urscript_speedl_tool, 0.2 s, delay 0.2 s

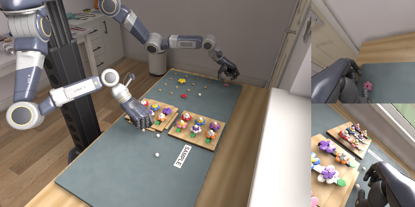R -75 568 608, 0 100 0, 88 0 -48, 13, tips 17 27 107, 17 66 108, 6 44 74, -10 41 66, -21 39 59. L 376 568 956, 2 98 -17, -100 1 -4, 20, tips 17 -23 107, 17 -71 108, 6 -43 74, -10 -41 66, -21 -39 59. Base. Camera 614, -2 60 80, 100 3 0

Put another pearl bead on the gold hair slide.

speedl(in_tool([0.000, 0.010, 0.063, 0.00, 0.00, 0.00]), a=5) # right
rq_move(220) # right
set_thumb([0.000, 0.000, 0.000]) # right
set_index([0.000, 0.000, 0.000]) # right
set_middle([0.000, 0.000, 0.000]) # right
set_ring([0.000, 0.000, 0.000]) # right
set_little([0.000, 0.000, 0.000]) # right
speedl(in_tool([0.000, 0.000, 0.000, 0.00, 0.00, 0.00]), a=5) # left
rq_move(202) # left
set_thumb([0.000, 0.000, 0.000]) # left
set_index([0.000, 0.000, 0.000]) # left
set_middle([0.000, 0.000, 0.000]) # left
set_ring([0.000, 0.000, 0.000]) # left
set_little([0.000, 0.000, 0.000]) # left
set_base([0.000, 0.000, 0.00])
